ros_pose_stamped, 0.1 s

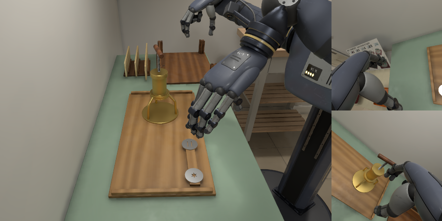R 350 -345 354, 0 0 -100, 91 -40 0, 70, tips 15 4 125, 24 89 125, 6 89 125, -10 41 65, -22 39 59. L 608 57 341, 0 0 -100, -100 0 0, 96, tips 15 12 123, 21 -106 124, 4 -106 125, -13 -107 122, -28 -104 102. Base. Camera 881 333 622, -41 -71 -58, -86 51 -1
right_pose: {position: {x: 0.3500, y: -0.3447, z: 0.3541}, orientation: {x: 0.838, y: 0.546, z: 0.000, w: 0.001}}
right_gripper: {position: 0.0703}
right_thumb: {thumb_x: 0.0147, thumb_y: 0.0041, thumb_z: 0.1246}
right_index: {index_x: 0.0237, index_y: 0.0893, index_z: 0.1255}
right_middle: {middle_x: 0.0063, middle_y: 0.0894, middle_z: 0.1250}
right_ring: {ring_x: -0.0095, ring_y: 0.0407, ring_z: 0.0655}
right_little: {little_x: -0.0216, little_y: 0.0393, little_z: 0.0590}
left_pose: {position: {x: 0.6082, y: 0.0568, z: 0.3410}, orientation: {x: 0.707, y: -0.707, z: 0.000, w: 0.000}}
left_gripper: {position: 0.0960}
left_thumb: {thumb_x: 0.0151, thumb_y: 0.0120, thumb_z: 0.1231}
left_index: {index_x: 0.0211, index_y: -0.1057, index_z: 0.1242}
left_middle: {middle_x: 0.0040, middle_y: -0.1062, middle_z: 0.1253}
left_ring: {ring_x: -0.0125, ring_y: -0.1069, ring_z: 0.1215}
left_little: {little_x: -0.0281, little_y: -0.1044, little_z: 0.1022}
base: {forward: 0.0000, left: 0.0000, turn_left: 0.000}

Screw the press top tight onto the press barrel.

finished: true
